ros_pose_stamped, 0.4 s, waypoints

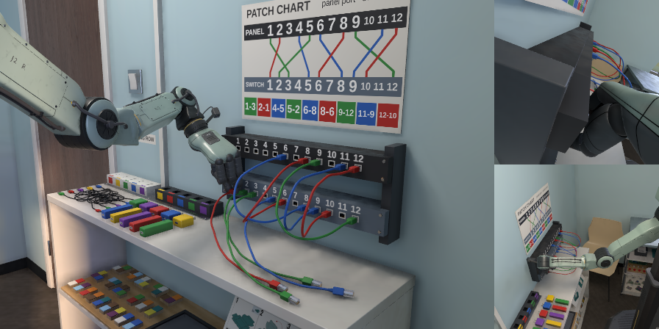R 171 692 128, 13 23 -96, 91 -42 2, 3, tips 17 40 149, 24 70 151, 8 54 76, -14 51 68. Base. Camera 698 -254 411, -45 87 -20, 89 45 0
pose: {position: {x: 0.1706, y: 0.6922, z: 0.1276}, orientation: {x: -0.836, y: -0.532, z: -0.118, w: 0.064}}
gripper: {position: 0.0026}
thumb: {thumb_x: 0.0168, thumb_y: 0.0404, thumb_z: 0.1491}
index: {index_x: 0.0238, index_y: 0.0704, index_z: 0.1515}
middle: {middle_x: 0.0085, middle_y: 0.0539, middle_z: 0.0762}
ring: {ring_x: -0.0135, ring_y: 0.0513, ring_z: 0.0678}
base: {forward: 0.0000, left: 0.0000, turn_left: 0.000}

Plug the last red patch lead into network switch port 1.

pose: {position: {x: 0.1645, y: 0.6790, z: 0.1207}, orientation: {x: -0.813, y: -0.467, z: -0.306, w: 0.164}}
gripper: {position: 0.0140}
thumb: {thumb_x: 0.0188, thumb_y: 0.0325, thumb_z: 0.1481}
index: {index_x: 0.0211, index_y: 0.0812, index_z: 0.1493}
middle: {middle_x: 0.0085, middle_y: 0.0529, middle_z: 0.0842}
ring: {ring_x: -0.0135, ring_y: 0.0493, ring_z: 0.0748}
